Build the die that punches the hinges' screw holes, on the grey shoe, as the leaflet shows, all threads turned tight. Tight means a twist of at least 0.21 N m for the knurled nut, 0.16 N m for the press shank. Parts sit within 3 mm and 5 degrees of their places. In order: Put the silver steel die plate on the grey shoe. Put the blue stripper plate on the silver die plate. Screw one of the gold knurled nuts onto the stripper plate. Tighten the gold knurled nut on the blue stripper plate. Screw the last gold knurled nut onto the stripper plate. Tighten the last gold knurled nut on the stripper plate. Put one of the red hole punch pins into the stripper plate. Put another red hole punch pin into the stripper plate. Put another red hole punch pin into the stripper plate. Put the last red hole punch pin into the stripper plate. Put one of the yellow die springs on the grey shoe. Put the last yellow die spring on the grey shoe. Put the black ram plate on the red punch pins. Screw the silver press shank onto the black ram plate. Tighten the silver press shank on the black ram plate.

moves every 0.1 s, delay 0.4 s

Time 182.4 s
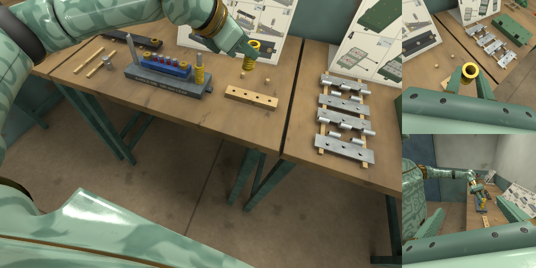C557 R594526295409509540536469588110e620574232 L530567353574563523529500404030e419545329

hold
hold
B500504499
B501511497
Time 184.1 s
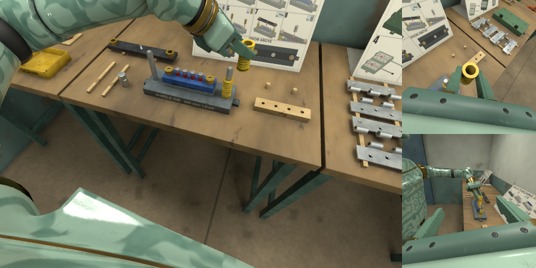C557 R594526295409509540536469588110e620574232 L528566350574564522529499404030e417544328

B507564481
B507562482
B506559483
B506555484
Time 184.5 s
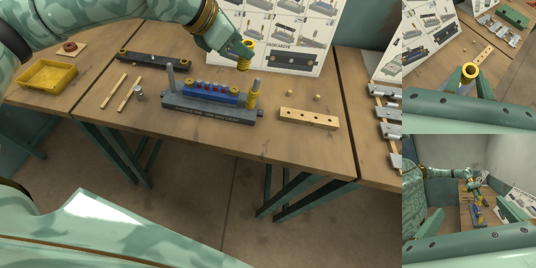C557 R594526295409509540536469588110e617574232 L528566350574564522529499404030e414544330

B506550485
B505545487
B504539489
B503533490
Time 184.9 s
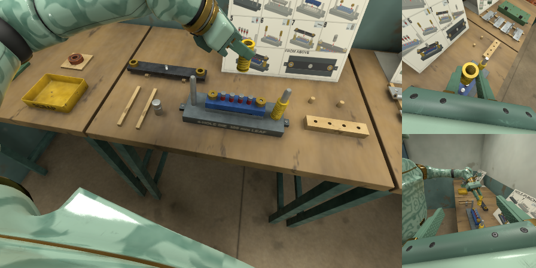C557 R594526295409509540536469588110e618574232 L528566350574564522529499404030e415544329

B502526492
B502518495
B501510497
hold
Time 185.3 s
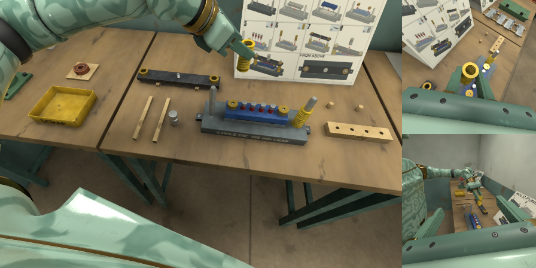C557 R594526295409509540536469588110e620574231 L528566350574564522529499404030e417544327

hold
hold
hold
hold
